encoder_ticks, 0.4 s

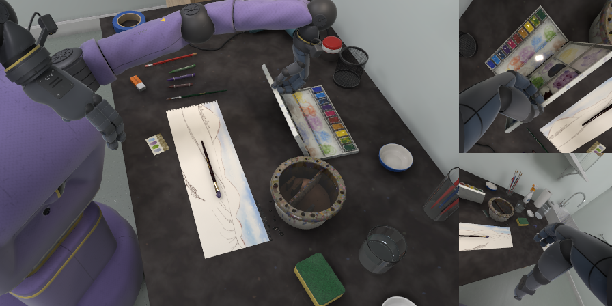R joints 160 -1 -75 89 -77 105 -87, 407 75 342, 0 0 -100, 100 0 0, 83, tips 17 -11 104, 26 92 107, 7 92 107. L joints 130 53 -107 38 107 -115 31, 569 522 135, -58 -57 -58, -41 -41 82, 0, tips 17 -33 105, 26 -47 106, 7 -47 106. Torso joints 107. Camera 795 -185 826, -27 53 -80, 88 47 1
3871,2037,1198,3058,1177,3242,1061,83,17,-11,104,26,92,107,7,92,107,3532,2649,829,2478,3264,745,2399,0,17,-33,105,26,-47,106,7,-47,106,107

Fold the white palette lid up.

3871,2037,1197,3058,1177,3242,1061,83,17,-11,104,26,92,107,7,92,107,3525,2630,829,2435,3260,740,2375,0,18,-41,102,26,-42,103,7,-46,105,107
